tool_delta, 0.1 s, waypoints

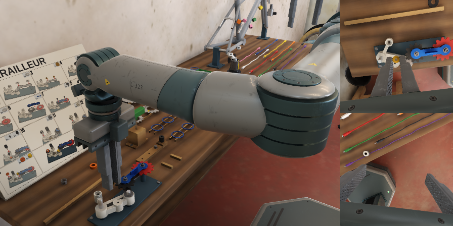R 606 314 1489, 0 100 0, 93 0 37, 128. L -128 459 559, -1 100 0, 55 0 83, 15. Base. Camera 1323, 0 46 89, 100 0 0

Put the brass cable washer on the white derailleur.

R501500500 L481494517499499502498 B500500500
